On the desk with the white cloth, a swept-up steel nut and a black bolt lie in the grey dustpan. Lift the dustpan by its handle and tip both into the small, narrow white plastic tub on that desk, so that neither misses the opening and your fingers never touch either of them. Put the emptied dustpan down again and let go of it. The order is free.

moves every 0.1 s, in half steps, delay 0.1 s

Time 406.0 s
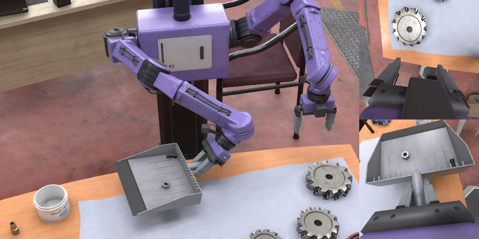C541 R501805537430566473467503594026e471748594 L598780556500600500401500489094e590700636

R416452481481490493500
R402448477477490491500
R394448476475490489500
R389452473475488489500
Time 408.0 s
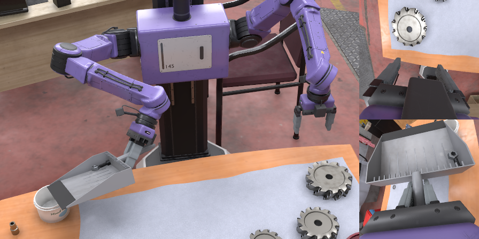C541 R450782524458566437458547577026e401731597 L598779556500600500401500489094e590700636

R479468489514498474500
R476464487516500472500
R472462486516500472500
R472462486514500474500
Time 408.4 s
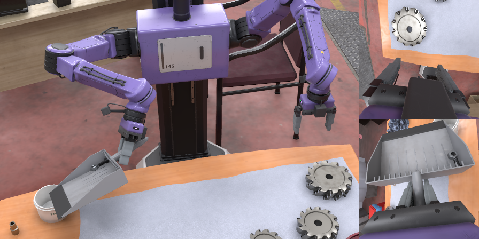C541 R447777521472578444465546582026e394733600 L598779556500600500401500489094e590700636

R470462486513500476500
R472462486511500477500
R474464486511500481500
R476468487510500483500
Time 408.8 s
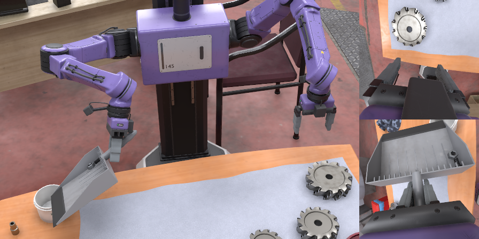C541 R442771519486586451472544586026e390735603 L598779556500600500401500489094e590700636

R478470487510500487500
R478470487510500487500
R478472487508500487500
R476472487508500487500
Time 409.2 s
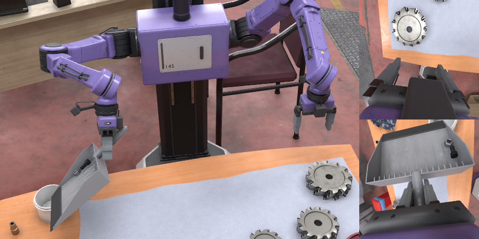C541 R438766516495590457476540588026e389735603 L598779556500600500401500489094e590700636

R476474485508498487500
R474474484510498487500
R472474484512498487500
R468472482512498485500
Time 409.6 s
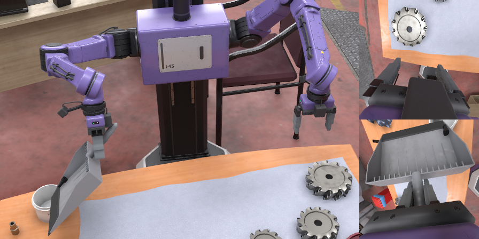C541 R433762514504593463479537591026e390734603 L598779556500600500401500489094e590700636

R465472477514496484500
R461472473516494484500
R460474470518494484500
R462476471516494484500
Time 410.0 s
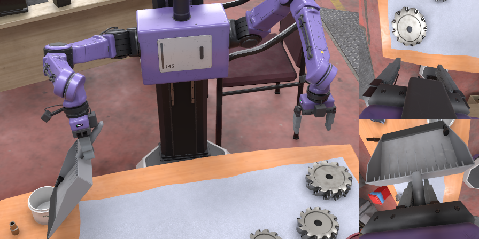C541 R427757509515595474480529594026e394733601 L598779556500600500401500489094e590700636

R465478475514494486500
R472482482510496489500
R481486489507498495500
R491492495502498498500
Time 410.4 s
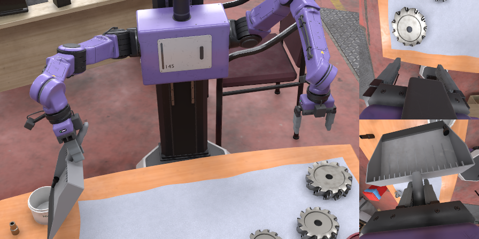C541 R421754505525595483479522595026e406730594 L598779556500600500401500489094e590700636

hold
hold
hold
R510492503499500504500
R521486509499500508500
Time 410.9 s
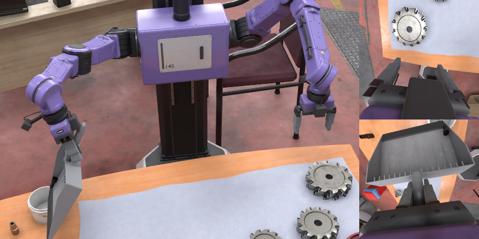C541 R421754505526595484478522595026e410730593 L598779556500600500401500489094e590700636

R544482518496500516500
R563484526493498523500
R586498536492496527500
R599514541494496529500
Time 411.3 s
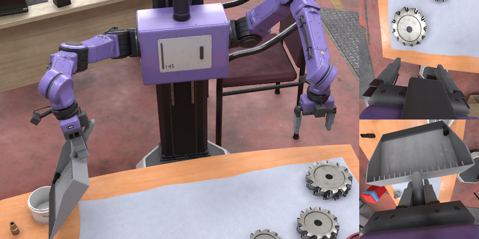C541 R427752507518597482477522595026e407728595 L598779556500600500401500489094e590700636

R607534546496498530500
R609546547496498528500
R607556546496498528500
R607560544496498528500
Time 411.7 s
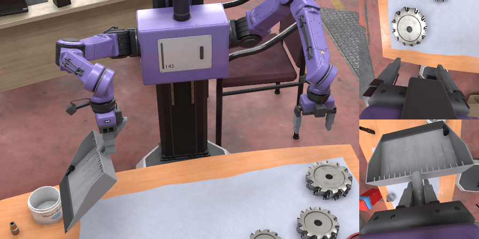C541 R445757515501598479472520594026e405726596 L598779556500600500401500489094e590700636

R607562544496498530500
R605564542498500530500
R603566542498500530500
R601570542498500530500
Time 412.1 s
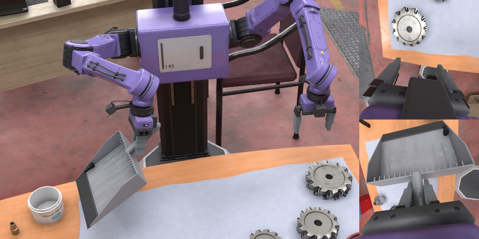C541 R464768522484596478468516593026e413726593 L598779556500600500401500489094e590700636

R600574539498500530500
R596576537498502532500
R594578537498502532500
R592580536498502534500
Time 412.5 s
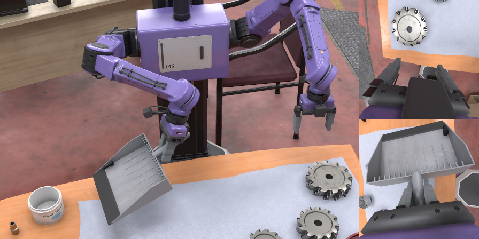C541 R481781529467592478467510594026e431728589 L598779556500600500401500489094e590700636

R584586533500502530500
R575592528500502528500
R560600522499502524500
R546604518499500520500
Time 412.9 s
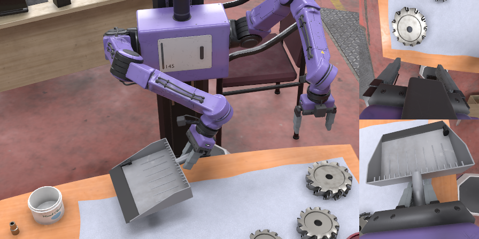C541 R496796535450584479467504594026e453736589 L598779556500600500401500489094e590700636

R531600512498500516500
R521590509498500512500
R513570506
R508550503499500504500
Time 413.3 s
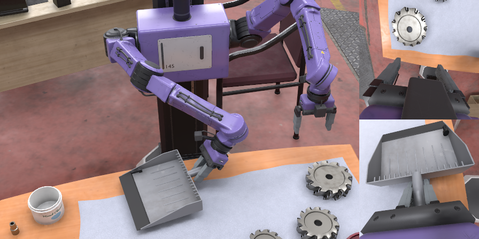C541 R503814537441578479468501595026e467749591 L598779556500600500401500489094e590700636

R504530503
R500516502
hold
hold
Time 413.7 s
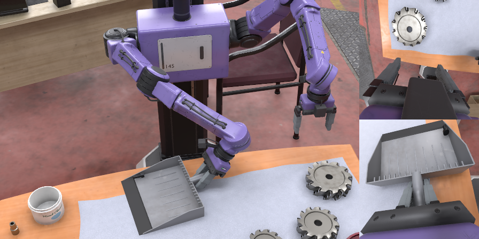C541 R504821538439577479468500595026e470755593 L598779556500600500401500489094e590700636

hold
R500498500500500502500
R498492500499500504500
R494480499496502512500
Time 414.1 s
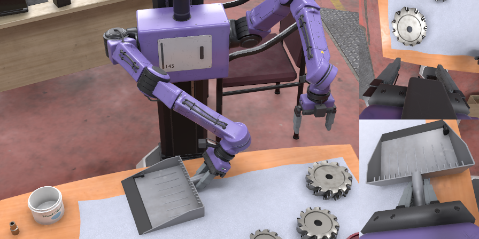C541 R505821538439576479468500595026e471755593 L598779556500600500401500489094e590700636

R486468500493502519500
R477452503490502529500
R469444504489500535500
R459438505491500539500e511476510
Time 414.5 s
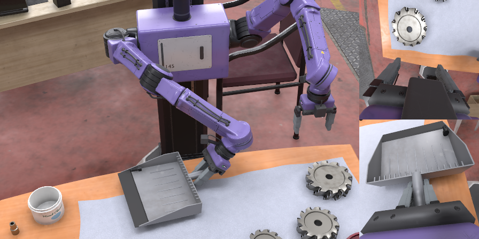C541 R502816538431568477469500595026e473753595 L598779556500600500401500489094e590700636

R453434506491502541500e507474507
R447432507491504541500e499470504
R444432509493504539500e496466501
R440434510497506536500
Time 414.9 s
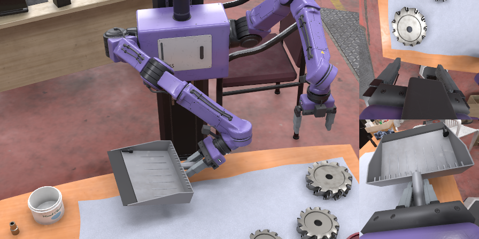C541 R494805539416549474470499595026e474748596 L598780556500600500401500489094e590700636

R434436511502508531500
R425438516509510523500
R417442519516514518500
R413448521521516511500
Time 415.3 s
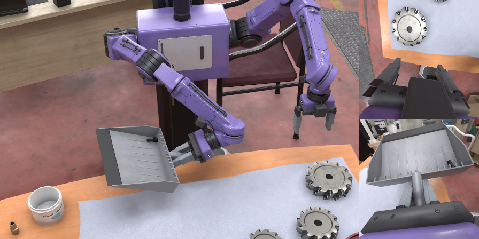C541 R482794541409535479475492596026e471740596 L598779556500600500401500489094e590701636

R415456521524516505500
R418464522527516497500
R423472520529516492500e440452496
R427478521530516486500e441452500
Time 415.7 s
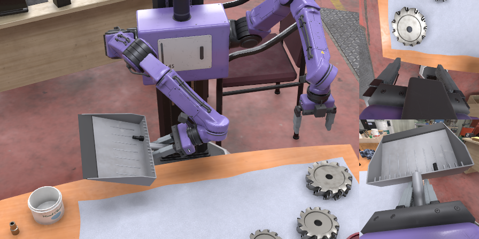C541 R467787544407536492484477596026e461729594 L598779556500600500401500489094e590701636

R429482519531514482500e441456502
R429484521531512480500e435460504
R427484521531512480500e427468502
R423486520529510480500e419472503
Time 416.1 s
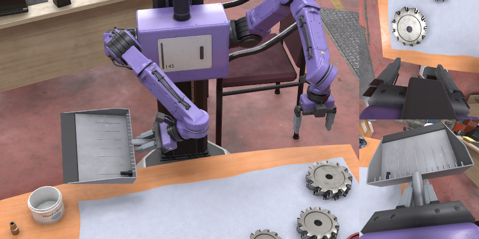C541 R455784548412547508487461591026e450721594 L598780556500600500401500489094e590700636

R421488518523508479500
R425492516517504480500
R433494515513504481500
R450496512508502487500
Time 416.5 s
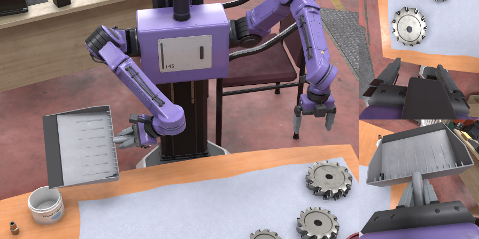C541 R441783551420558518484450585026e433716595 L598779556500600500401500489094e590700636

R467496508505502493500
R483496504
R494496503500500500500
R498498502
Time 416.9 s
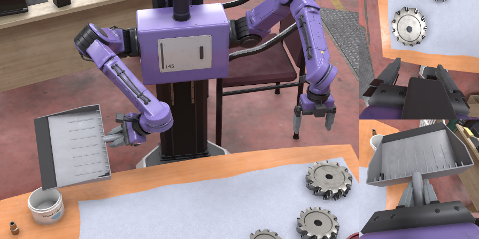C541 R435782552424561521482449584026e424715597 L598779556500600500401500489094e590700636

hold
hold
R501494496500502500500
R501488492501506496500
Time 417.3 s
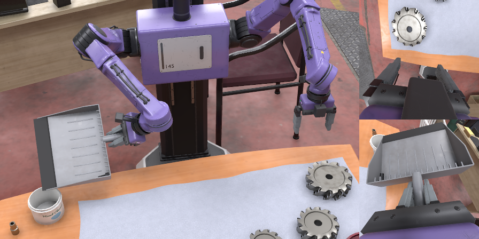C541 R435782552424562521481449584026e424715597 L598779556500600500401500489094e590700636

R500482484501508490500
R499476478500512484500
R498472469499514478500
R495468465497518475500
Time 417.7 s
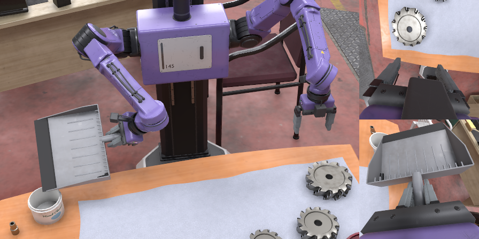C541 R435779549431568526482450584026e423715597 L598779556500600500401500489094e590700636

R493466463497520473500
R493466463497520473500
R491464460498520471500
R489464460497522473500
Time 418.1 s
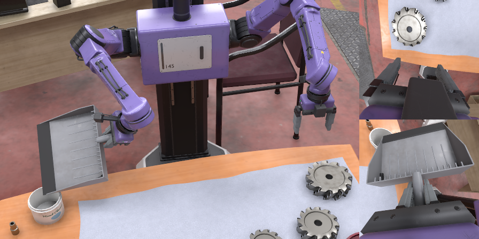C541 R434774543448579532484453587026e421716596 L598779556500600500401500489094e590700636

R485462462497522473500
R480462465497522473500
R476460469497522473500
R473460472495522475500
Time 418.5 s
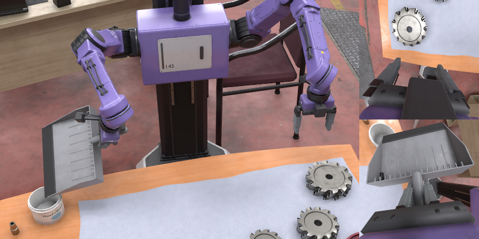C541 R431768536468587537488457589026e422719595 L598779556500600500401500489094e590700636

R471462476493520475500
R470462482491520477500
R470466486489520476500
R469468490489522476500
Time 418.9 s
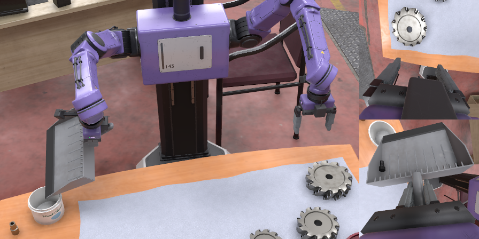C541 R426761532488592537493462592026e421721594 L598779556500600500401500489094e590700636

R469470492487520476500
R469472494487522476500
R470474496487522478500
R470476498487522478500
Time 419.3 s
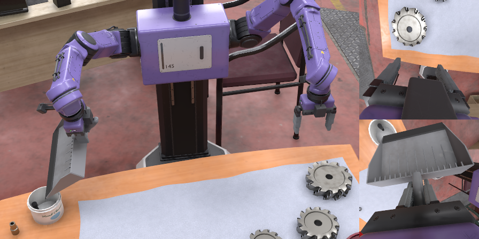C541 R421756530507595529500471596026e415721595 L598779556500600500401500489094e590700636

R472478500487522478500
R471480502486522480500
R473480505487520478500
R471480504487518478500
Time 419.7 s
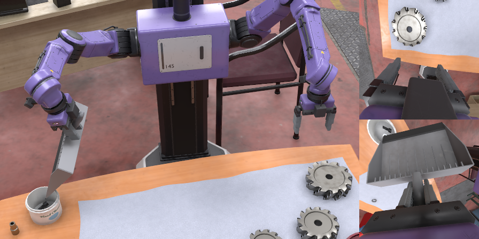C541 R416753529524595519509478597026e404721600 L598779556500600500401500489094e590700636

R469480506487518476500
R465480505489516476500
R463480505491514475500
R461482507491512475500
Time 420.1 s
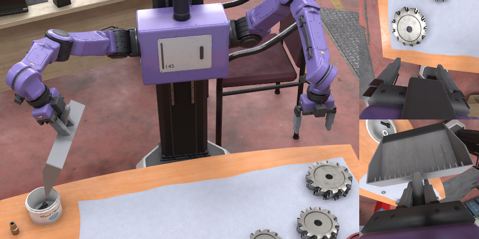C541 R410749530539592508517484597026e394724605 L598779556500600500401500489094e590700636

R459484509493512473500
R456486510493510475500
R452488510493508473500
R452490510493506473500
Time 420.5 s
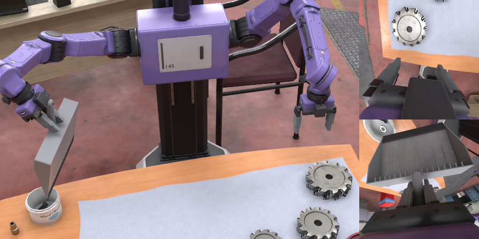C541 R403747531554584501521485597026e387727609 L598779556500600500401500489094e590700636

R454494510493506475500
R458496511495504479500
R469496508496504483500
R479496507497502490500
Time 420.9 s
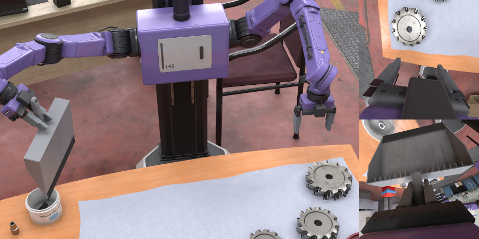C541 R395746533566575496522486597026e383730611 L598779556500600500401500489094e590700636

R492498503499502494500
hold
hold
hold
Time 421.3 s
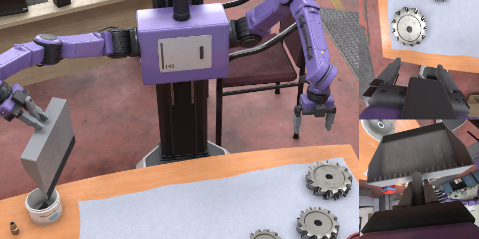C541 R393746533569572495523486596026e382731612 L598779556500600500401500489094e590700636

R508492499501498504500
R521486497501498508500
R543478494504496519500
R566472491505496525500
R588472487506492533500
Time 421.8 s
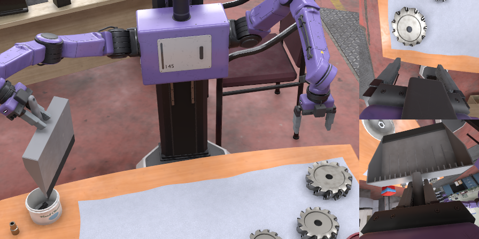C541 R396744533565576496522486597026e384729611 L598779556500600500401500489094e590700636

R603478485505490537500
R613492487505484541500
R618506489505482539500
R622518494503480539500
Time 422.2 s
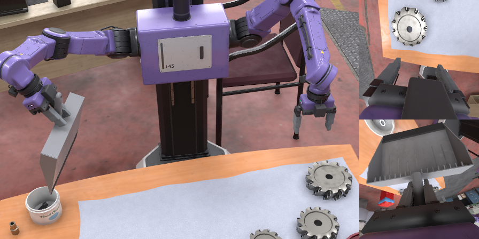C541 R412741530547588502519487597026e392722607 L598779556500600500401500489094e590700636

R621526500503478539500
R620532506501478538500
R618538510501478540500
R613542513499478540500
